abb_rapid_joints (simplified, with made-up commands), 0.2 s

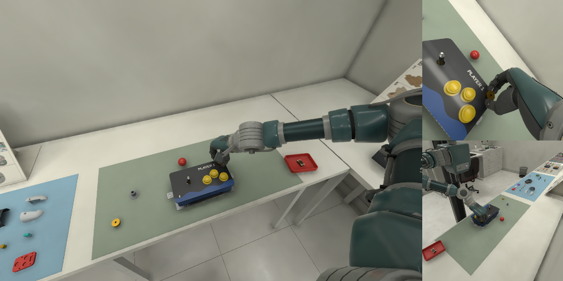R joints 102 63 -128 115 -130 36 -127, 513 -208 64, 0 -1 -100, 94 35 -1, 19, tips 15 30 124, 23 63 125, 6 64 125, -10 40 66, -21 39 59. Torso joints 689. Base. Head -20 46. Camera 128 -32 610, 65 -24 -72, -34 -94 0
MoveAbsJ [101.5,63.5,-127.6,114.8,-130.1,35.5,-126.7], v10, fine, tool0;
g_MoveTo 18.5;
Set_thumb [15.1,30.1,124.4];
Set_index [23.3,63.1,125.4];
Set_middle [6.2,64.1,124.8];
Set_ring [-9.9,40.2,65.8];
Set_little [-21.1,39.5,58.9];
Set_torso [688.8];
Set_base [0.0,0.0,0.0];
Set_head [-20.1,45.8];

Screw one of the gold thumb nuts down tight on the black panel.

MoveAbsJ [97.4,63.7,-122.5,116.5,-135.3,42.8,-116.5], v150, fine, tool0;
g_MoveTo 2.2;
Set_thumb [17.0,46.5,118.5];
Set_index [22.2,53.4,122.6];
Set_middle [6.2,57.4,122.0];
Set_ring [-9.9,40.2,63.2];
Set_little [-20.1,39.5,55.9];
Set_torso [687.5];
Set_base [-0.1,0.1,0.0];
